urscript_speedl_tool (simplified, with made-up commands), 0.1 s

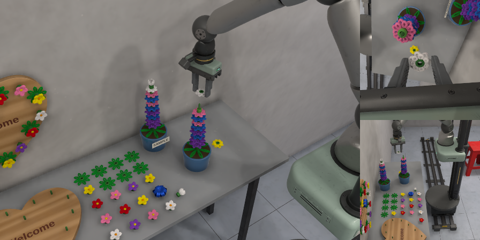R 78 755 1005, 0 100 0, -78 0 63, 39. Camera 1050, 1 66 75, 100 -1 0

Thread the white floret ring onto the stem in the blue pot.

speedl(in_tool([0.132, -0.088, -0.024, -0.03, -0.01, 0.27]), a=5)
rq_move(176)
